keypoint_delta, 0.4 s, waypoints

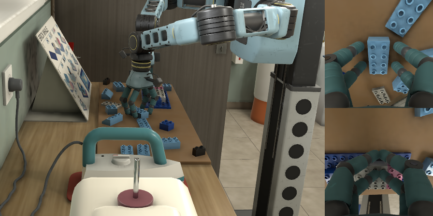R -39 453 1620, 1 100 0, -7 0 100, 0, tips 18 -6 131, 19 7 131, -19 6 130, -19 -6 130. L -46 477 1407, -1 100 0, -73 0 -69, 43, tips 19 30 131, 19 -30 131, -19 -29 131, -19 30 131. Base. Camera 506, 2 31 95, 100 -6 0

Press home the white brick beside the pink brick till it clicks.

R501479500499500500499500500t500503498i500494497m500497499r500503499 L500499500496501497502501503t500500500i500500500m500500500r500500500 B500500500
